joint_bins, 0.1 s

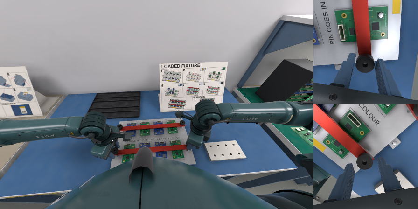R joints 71 55 -91 136 -110 87 -156, 297 -179 87, 0 0 -100, 84 -54 0, 40. L joints 73 50 -97 132 -112 83 155, 303 159 64, 0 -1 -100, -94 33 0, 35. Torso joints 458. Base. Camera 110 -8 537, 70 -7 -72, -10 -99 0

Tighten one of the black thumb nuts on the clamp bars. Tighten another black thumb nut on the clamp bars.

127 127 127 127 127 128 128 94 128 128 128 128 128 128 128 81 128 128 128 128
